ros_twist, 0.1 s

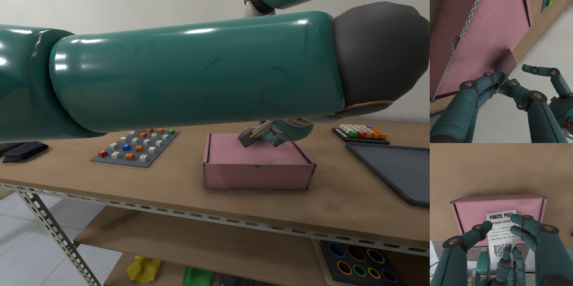R 605 -98 149, -4 -3 -100, -1 -100 3, 30, tips 0 -24 145, 12 23 147, -12 23 147. L 528 -111 140, 83 -4 -55, 48 53 70, 0, tips 0 6 144, 12 -3 146, -12 -4 146. Base. Head 0 28. Camera 199 0 275, 88 0 -47, 0 -100 0

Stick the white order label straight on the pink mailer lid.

right_twist: {linear: {x: 0.001, y: 0.008, z: -0.006}, angular: {x: 0.00, y: 0.00, z: 0.00}}
right_gripper: {position: 0.031}
right_thumb: {thumb_x: 0.000, thumb_y: 0.000, thumb_z: 0.000}
right_index: {index_x: 0.000, index_y: 0.000, index_z: 0.000}
right_middle: {middle_x: 0.000, middle_y: 0.000, middle_z: 0.000}
left_twist: {linear: {x: 0.011, y: 0.019, z: -0.007}, angular: {x: 0.00, y: -0.09, z: -0.08}}
left_gripper: {position: 0.001}
left_thumb: {thumb_x: 0.000, thumb_y: 0.000, thumb_z: 0.000}
left_index: {index_x: 0.000, index_y: 0.000, index_z: 0.000}
left_middle: {middle_x: 0.000, middle_y: 0.000, middle_z: 0.000}
cmd_vel: {linear: {x: 0.000, y: 0.000}, angular: {z: 0.00}}
head: {pan: 0.00, tilt: 0.00}
